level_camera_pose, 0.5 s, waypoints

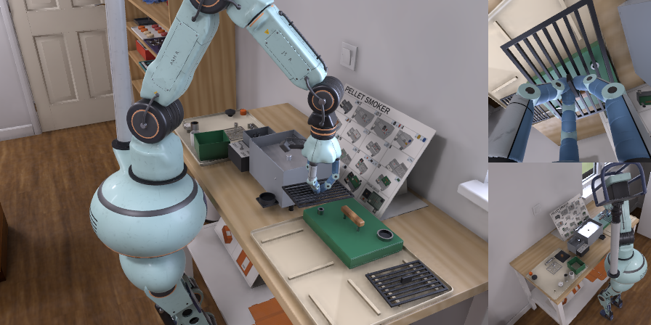R 187 618 947, 0 100 -1, 59 0 81, 1, tips 0 -7 146, 10 7 147, -6 2 145. Base. Camera 786, 0 50 87, 100 1 0
R547654487500600499559500581001t500500500i500500500m500500500 B500500500

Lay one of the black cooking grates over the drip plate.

R542646518500600500559500581022t500521486i471482477m525487480
